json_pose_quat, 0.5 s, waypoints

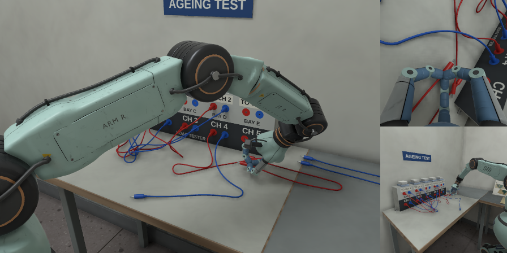R 584 -104 27, 3 62 -79, 88 35 31, 0, tips 0 -9 133, 6 3 131, -7 7 133. Base. Camera -153 -468 546, 71 56 -43, 61 -79 -3
{"arm": {"position": [0.584, -0.104, 0.027], "rotation": [0.157, -0.490, -0.808, -0.286], "gripper": 0.000, "thumb": [0.000, -0.009, 0.133], "index": [0.006, 0.003, 0.131], "middle": [-0.007, 0.007, 0.133]}, "base": [0.000, 0.000, 0.000]}

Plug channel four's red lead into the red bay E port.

{"arm": {"position": [0.495, -0.160, 0.027], "rotation": [0.230, -0.241, -0.914, -0.233], "thumb": [0.000, 0.002, 0.126], "index": [-0.003, -0.002, 0.124], "middle": [0.005, -0.003, 0.122]}}
